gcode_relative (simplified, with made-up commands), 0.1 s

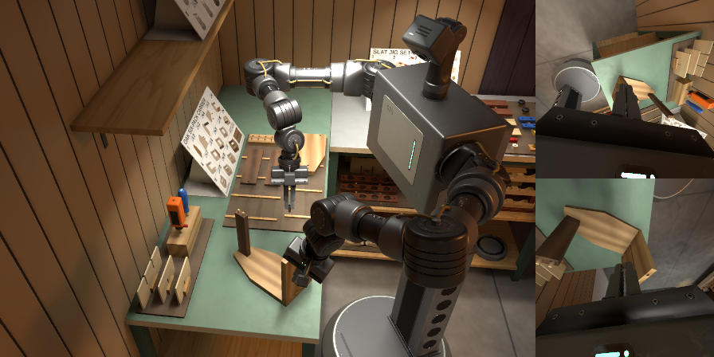R 421 -84 263, 11 35 -93, -96 29 0, 6. L 499 223 307, 20 -23 -95, 63 -72 31, 0. Base. Camera 745 919 1264, -19 -74 -65, -96 27 -3

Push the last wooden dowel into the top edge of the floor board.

T1 G91 G1 X-5.6 Y21.2 Z0.8 A-0.3 B-0.2 C2.3 S0.0
T2 G91 G1 X0.0 Y0.0 Z0.0 A0.0 B0.0 C0.0 S5.0
